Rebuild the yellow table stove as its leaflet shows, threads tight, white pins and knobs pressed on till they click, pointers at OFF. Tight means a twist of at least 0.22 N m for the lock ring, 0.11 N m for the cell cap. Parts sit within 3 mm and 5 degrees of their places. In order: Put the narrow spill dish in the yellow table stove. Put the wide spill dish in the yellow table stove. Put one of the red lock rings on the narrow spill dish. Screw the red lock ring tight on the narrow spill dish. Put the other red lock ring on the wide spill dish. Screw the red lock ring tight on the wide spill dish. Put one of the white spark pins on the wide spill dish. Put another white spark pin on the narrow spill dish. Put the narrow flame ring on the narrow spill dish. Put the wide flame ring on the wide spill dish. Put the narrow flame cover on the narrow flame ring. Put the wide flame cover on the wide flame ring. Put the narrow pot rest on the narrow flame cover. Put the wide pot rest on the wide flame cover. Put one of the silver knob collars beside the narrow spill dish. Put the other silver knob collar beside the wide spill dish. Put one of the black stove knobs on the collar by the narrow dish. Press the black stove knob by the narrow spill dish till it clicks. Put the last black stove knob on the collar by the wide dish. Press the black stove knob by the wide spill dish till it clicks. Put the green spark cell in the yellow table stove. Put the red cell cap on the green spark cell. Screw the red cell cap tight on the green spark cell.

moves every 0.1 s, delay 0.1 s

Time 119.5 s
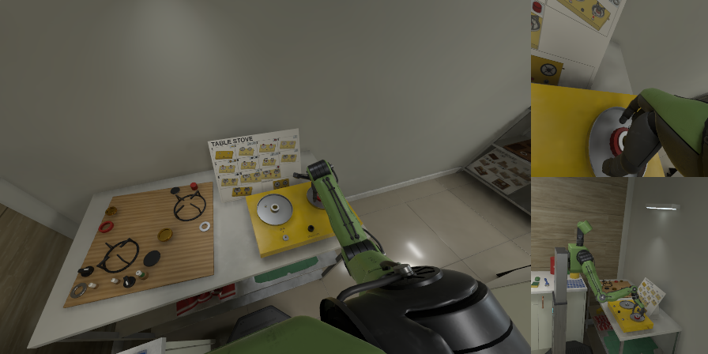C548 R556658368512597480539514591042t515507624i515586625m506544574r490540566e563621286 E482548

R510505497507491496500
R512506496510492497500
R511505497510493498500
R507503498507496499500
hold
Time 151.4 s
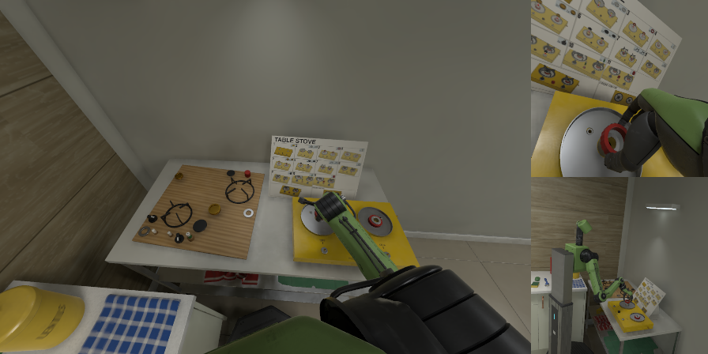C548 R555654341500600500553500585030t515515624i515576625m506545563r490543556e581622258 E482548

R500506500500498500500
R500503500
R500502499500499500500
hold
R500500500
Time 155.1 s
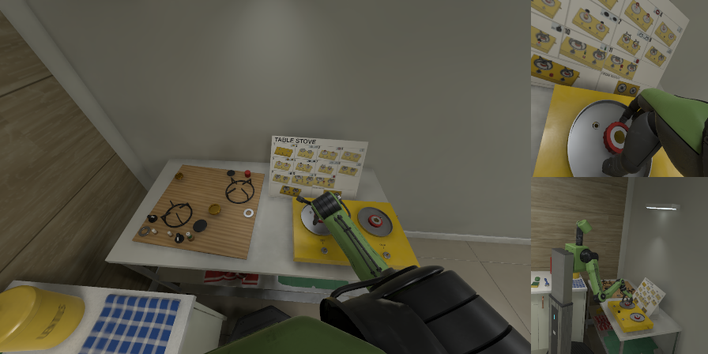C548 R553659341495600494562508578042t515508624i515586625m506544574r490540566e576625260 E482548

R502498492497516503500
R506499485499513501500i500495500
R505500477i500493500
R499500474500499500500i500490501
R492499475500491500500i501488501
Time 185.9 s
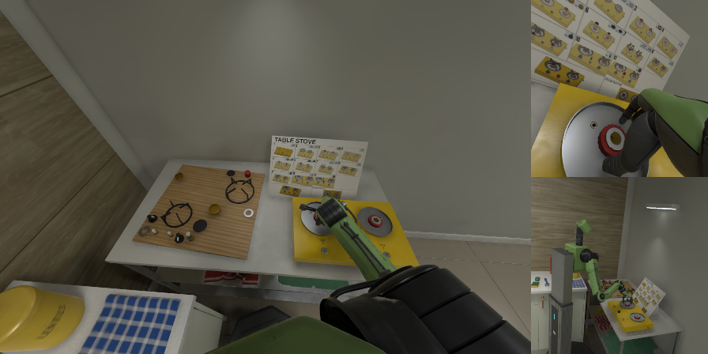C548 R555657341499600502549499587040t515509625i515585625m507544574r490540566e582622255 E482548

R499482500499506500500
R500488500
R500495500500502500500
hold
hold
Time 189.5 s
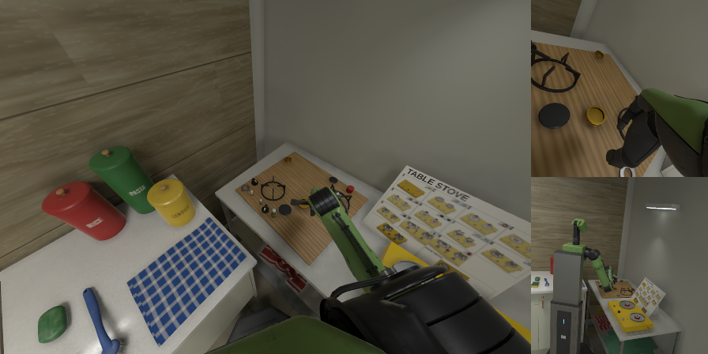C548 R545650345507600499526499597020t515522625i515571626m507544574r490540566e573626261 E482548

R476500509500481495500t500504499i500495499
R475500509500481495500t501514496i502485496m500500498r500500498
R475500509501481495500t500501500i499500500m499500500r500500501
R474500510502482495500i499503501r500500501
R473501510502482495500m500500501
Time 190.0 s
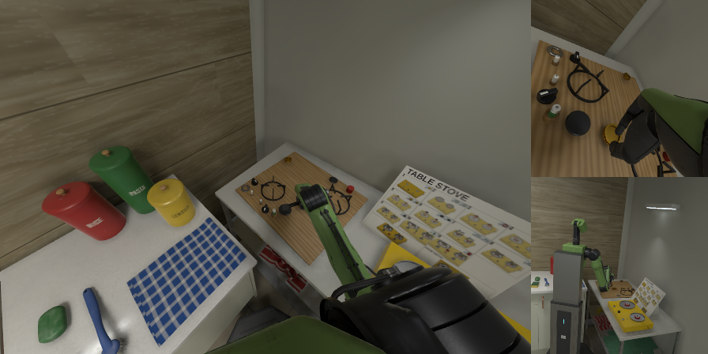C548 R533650350516599504492498600006t515532623i516562624m506544574r490540565e562630264 E482548

R472501510502482495500
R471501510502482495500
R470500511503481495500
R469500511504481495500
R467500512504482495500
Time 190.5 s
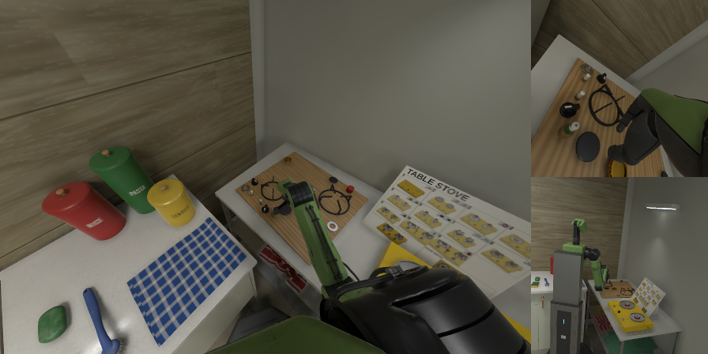C548 R519650356522597514460496591013t515527625i515567625m506544574r490540566e548632266 E482548

R466500512504482495500
R464501513505482495500
R462502514505483495500
R462504514503486497500
R464508514502490499500
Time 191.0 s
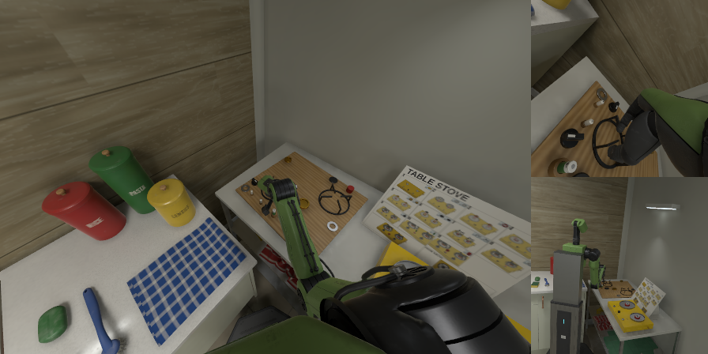C548 R501651364524593528433495574013t515527625i515567625m506544574r490540566e532632269 E482548

R473516510501494500500
R485522505500497500500
R494522501
R498518500
R499510500
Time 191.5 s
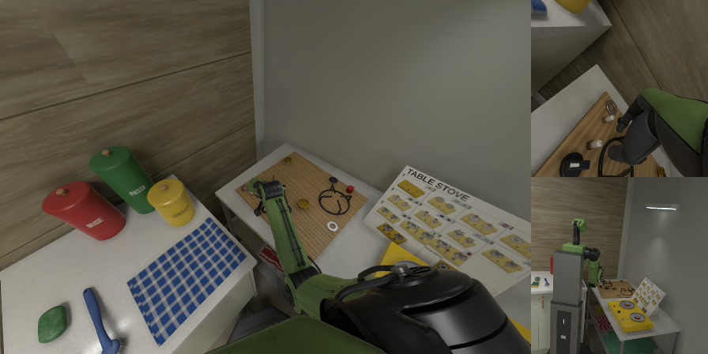C548 R492660367522593531427495568013t515527625i515567625m506544574r490540566e524631271 E482548

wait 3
R500500499
hold
hold
R499500500
R499500500500500500500
hold
hold
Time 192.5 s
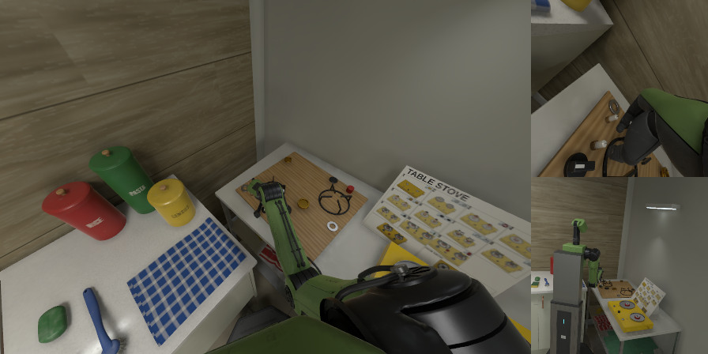C548 R491662367522593531427494568013t515527625i515567625m506544574r490540566e524631271 E482548

R501507500
R501515501501501500500
R502518500
R501516500
R500512500
R500509500
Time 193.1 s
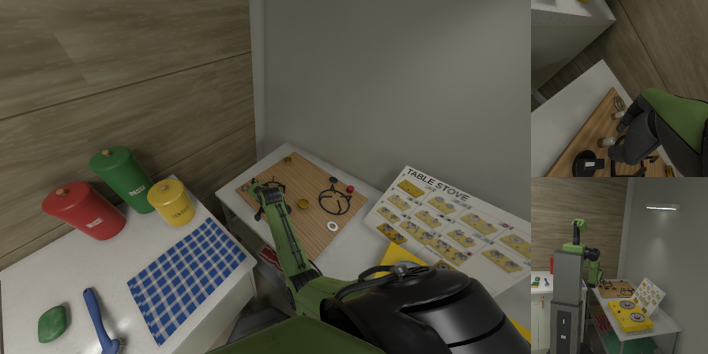C548 R492667367522592531428494569013t515527625i515567625m506544574r490540566e525631270 E482548

R500505500
hold
hold
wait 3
R499499501
hold
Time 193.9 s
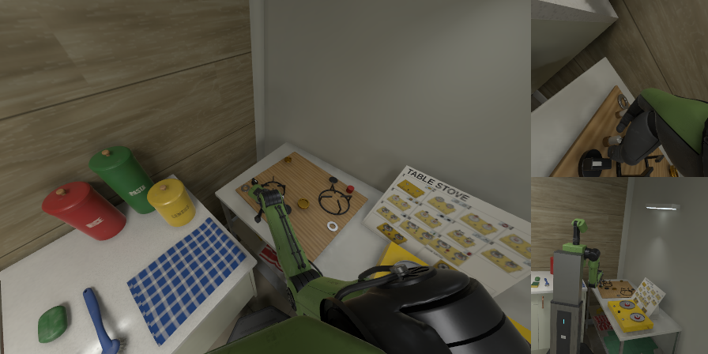C548 R492670368522592531428494569013t515527625i515567625m506544574r490540566e525631269 E482548

hold
hold
R500500499t500507500i500495500
R501500498
Ri500495500
Rt500506500i501495500
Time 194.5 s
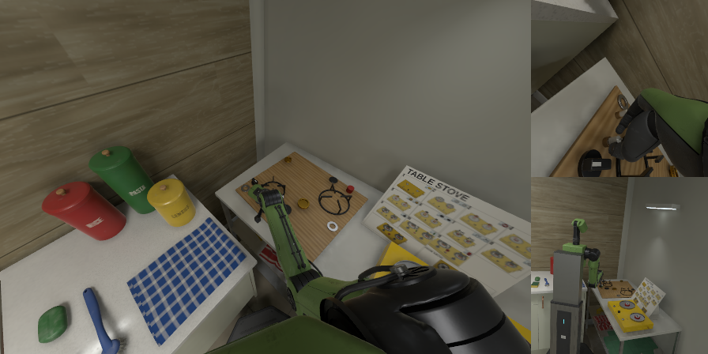C548 R492670367522592531428494569006t515532625i515563626m507544574r490540566e525631269 E482548

Rt500505500i501495500
Rt500505500i501495500
Rt500502499i500498499
Rt501507498i501494498m500500499r500500499
Rt501512496i501489496m500500497r500500497
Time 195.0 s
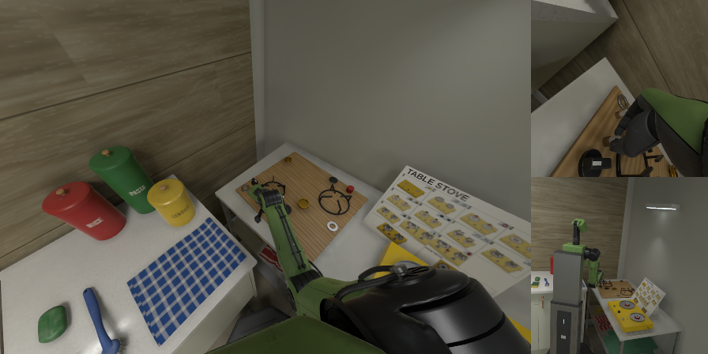C548 R492670367522592531428494569001t515536625i516559626m506544574r490540566e525631269 E482548

Rt501515494i502486495
Rm500500497r500500497
Rt502515495i503486495m500500497r500500497
Rt502514495m500500497
Ri502486495m500500497r500500497
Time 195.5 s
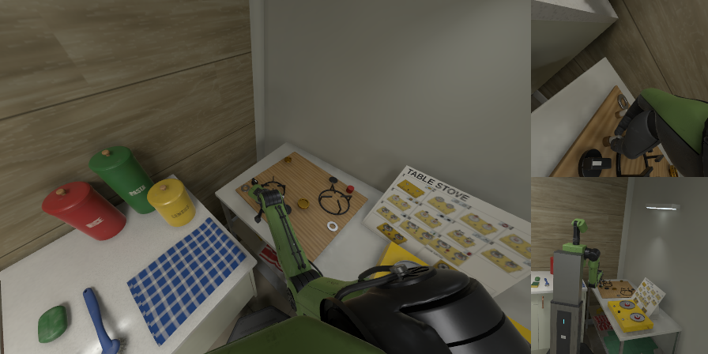C548 R492670367522592531428494569000t515538624i517558625m507544570r490540562e525631269 E482548

Rm500500497r500501497
R500499500
R500492500m500500497r500501497
R500483500
R500473500
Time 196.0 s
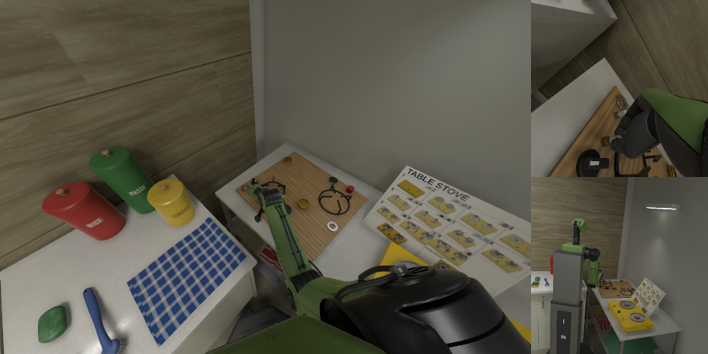C548 R492669367522592531428494569000t515538624i516558625m507544566r490541558e525631269 E482548

R499467500500499500500m500501498r500501499
R494461503500498500500
R487459507500497500500
R474468514500494500500
R463482519499492500500
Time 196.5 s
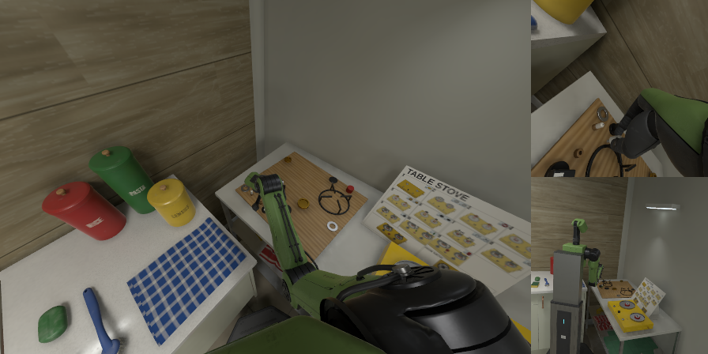C548 R488650369520592533425493566000t515538624i516558625m507545564r490542556e522629274 E482548

R463493519499492500500
R470498515500494500500
R483500508
hold
R499500499
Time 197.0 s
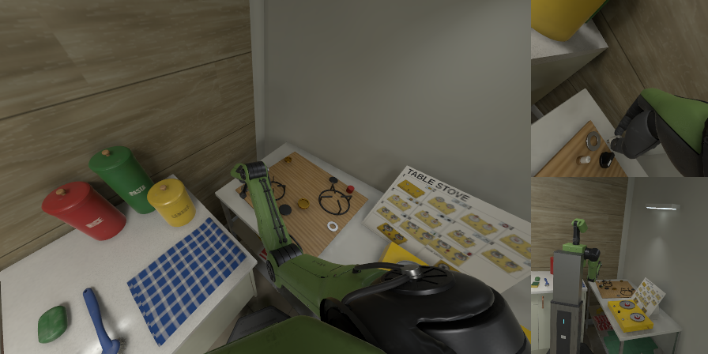C548 R474647377517593534419494558000t515538624i516558625m507545563r490542556e512623283 E482548

hold
hold
hold
B500500499
B500500495
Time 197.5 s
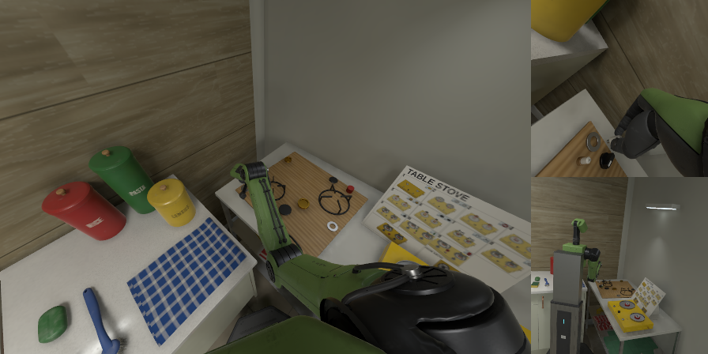C548 R474647377517593534419494558000t515538624i516558625m507545563r490542556e512623283 E482548

B500500488
B500500479
R501500500 B500500472
B500500466
B500500460
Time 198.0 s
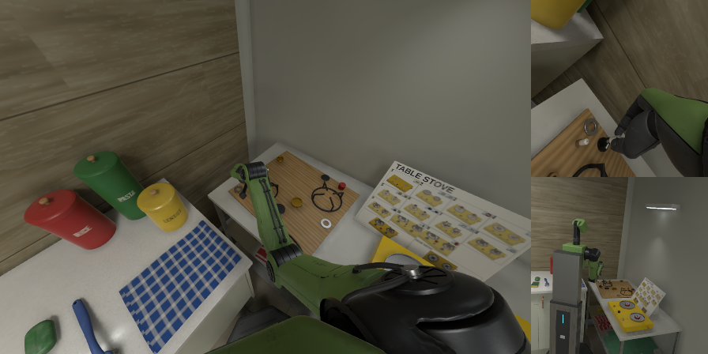C548 R474647377517592534419494558000t515538624i516558625m507545563r490542556e511623283 E482548

B500500453
B500500447
R501499500 B500500442
B500500437
B500500432
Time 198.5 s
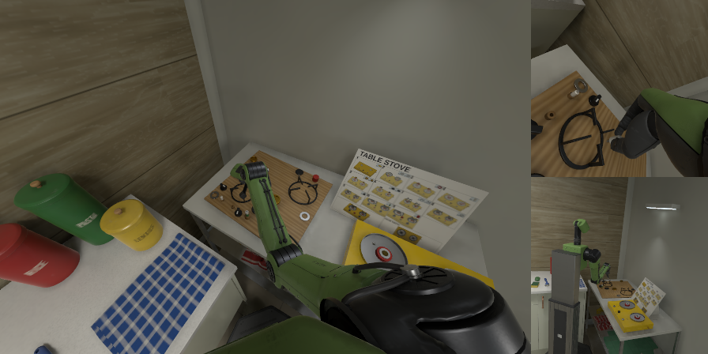C548 R475647377517592534419494558000t515538624i516558625m507545563r490542556e511623283 E482548

B500500428
R501500500t503514496m500500499r500501499 B500500424
B500500420
B500500417
B500500415
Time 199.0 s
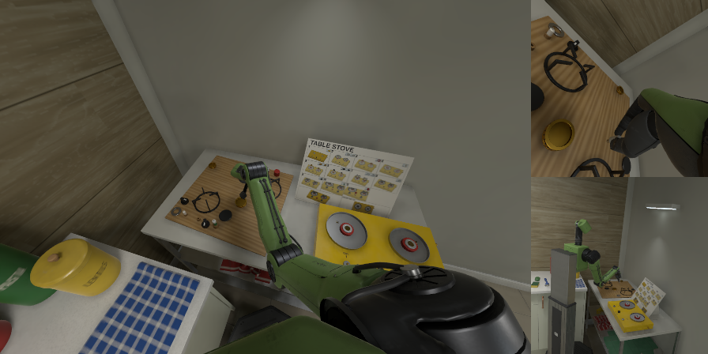C548 R475647377517592534419494558000t515538625i516558625m507545563r490543556e510623284 E482548

Rt502512496i502488496 B500500413
Rt501507498i501492498 B500500411
Rt501506498i501494498m500500501r500499501 B500500410
Ri501493498r500499502 B500500410
Rm500499502 B500500411
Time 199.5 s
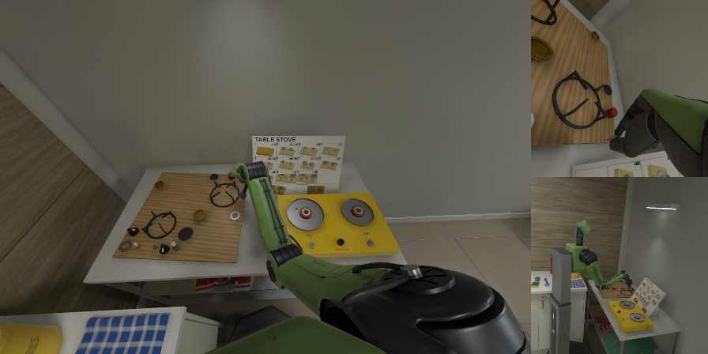C548 R475647377517592534419494558000t516537625i516559626m507545563r490543556e510623284 E482548

B500500411
B500500413
B500500414
B500500417
B500500420
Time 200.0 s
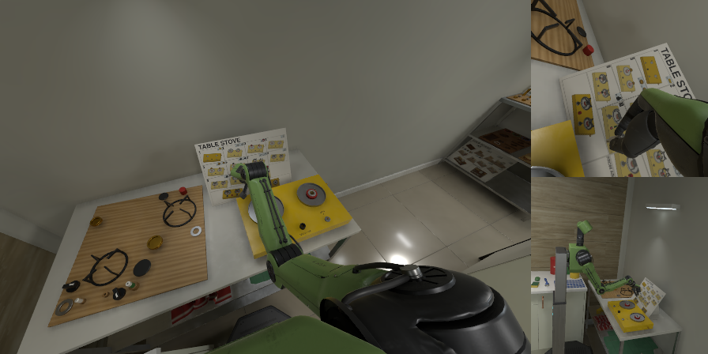C548 R475647377517592534419494558000t516537625i516559626m507544565r490542557e510623284 E482548

B500500424
B500500428
B500500433
R500500500 B500500437
B500500442
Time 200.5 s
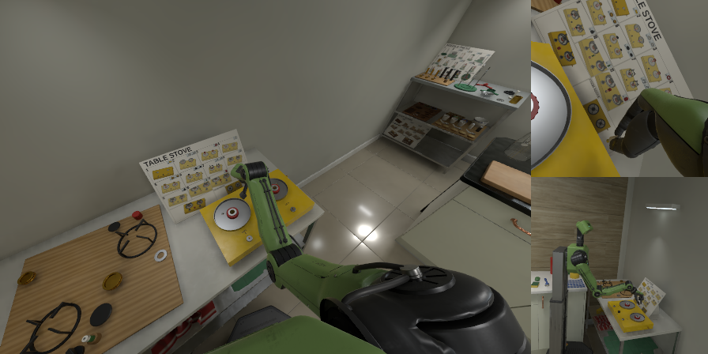C548 R475647377517592534419494558000t516537625i516559626m507544565r490542557e512623283 E482548

Rt499506498 B500500448
R499500500 B500500454
B500500460
B500500467
B500500474
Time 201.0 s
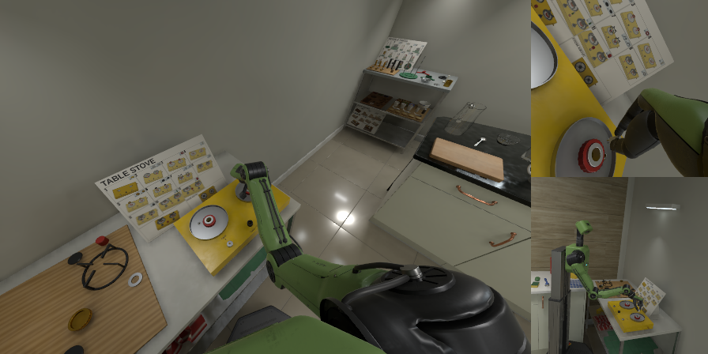C548 R474647377517593534419494558000t515537625i516558626m507544565r490542557e512623283 E482548

B500500481
B500500487
R499500500
hold
hold
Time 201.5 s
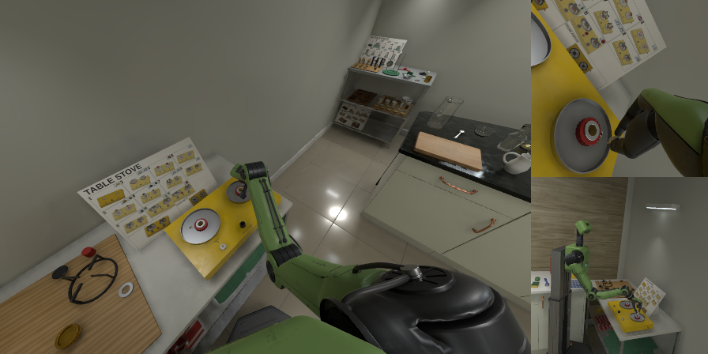C548 R474647377517593534419494558000t515537625i516558626m507544565r490542557e512623283 E482548

hold
hold
R494504507
R489508515500499500500
R487511517
R489512514t501508498
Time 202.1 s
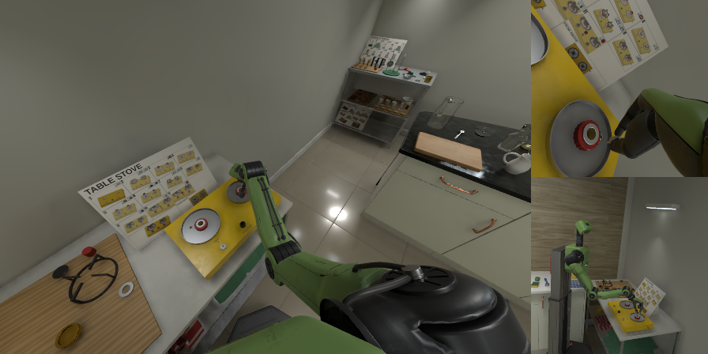C548 R472648380517593534419494558000t515537625i516558626m507544565r490542557e511621286 E482548

R493513508t502509497i502491497
R497513503t502511497i502490497m500501499r500500499
R499512500
R499509500t501510497r500501499
R499505500t500506498i500493498
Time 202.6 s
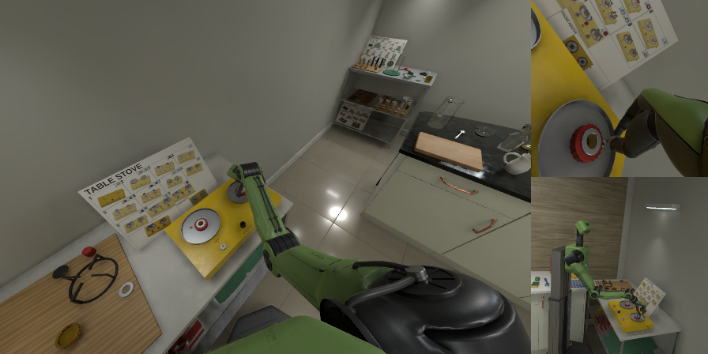C548 R469655384517593534419494558000t515537625i516558626m507545564r490542557e510619289 E482548

hold
Rm500500501r500499501
hold
R500500500
hold
R501501500
hold
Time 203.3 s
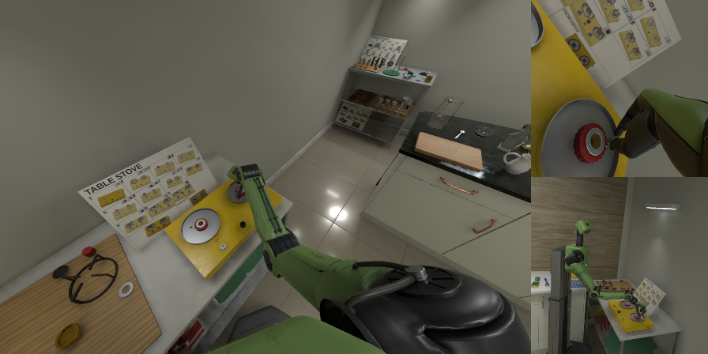C548 R469656383517592534418494558000t515537625i516558626m507545564r490542557e510619289 E482548

R501500500
R501500500500500500500
hold
R500500500
hold
R500500501
R500501502499501500500
R500502501
